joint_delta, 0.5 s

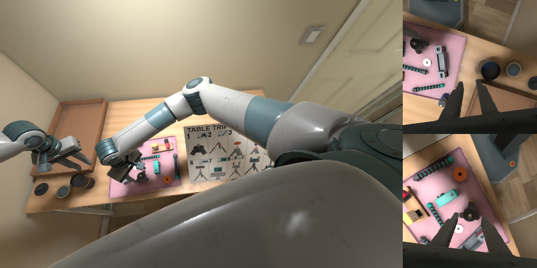R joints 63 -5 -104 90 -118 80 -119, 411 161 883, 0 0 -100, -64 77 0, 57. L joints 71 58 -99 109 72 -71 -115, 517 350 949, 0 0 -100, -17 98 0, 32. Torso joints 904. Base. Camera 116 -23 1611, 45 -20 -87, -40 -92 0

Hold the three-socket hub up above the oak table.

R475493479456482469477500 B500500500
